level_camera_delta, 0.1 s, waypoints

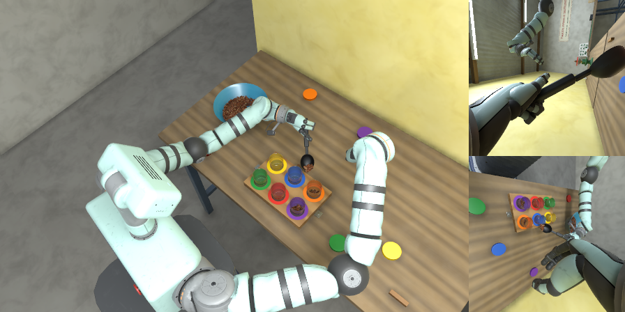R 248 964 577, 60 77 24, -74 41 53, 26, tips 13 20 104, 17 59 105, 4 59 105. L 142 1098 801, 88 48 -7, -32 67 67, 0, tips 55 -80 67, 19 -34 51, 4 -36 46. Base. Camera 1292, -11 83 54, 99 13 0

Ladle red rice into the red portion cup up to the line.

R499500500501500500499t500500500i500500500m500500500 L526500453510510500500t499500501i501498497m500496499 B500500500
